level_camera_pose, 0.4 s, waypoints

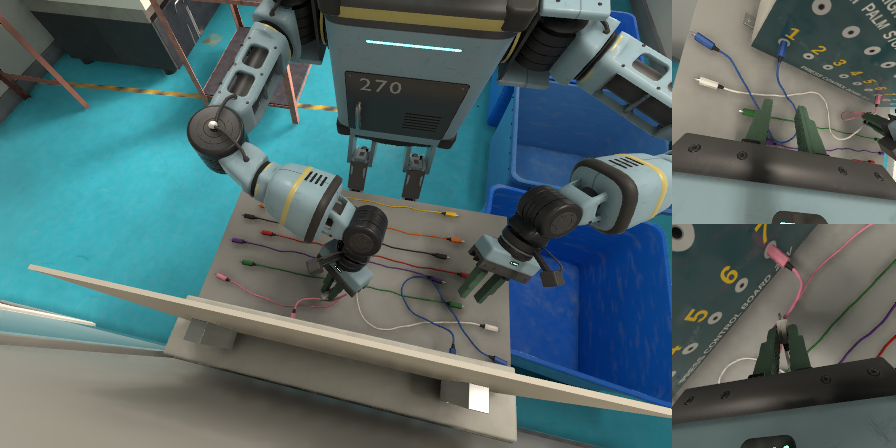R -37 680 162, -35 88 -31, -66 0 75, 13. L 256 627 142, -42 77 -49, -91 -38 19, 30. Base. Camera 765, -3 90 44, 100 3 0
R491670291465588469434500575013 L564657286458577451409462519030 B500500500

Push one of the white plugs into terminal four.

R512668283482588457407500538000
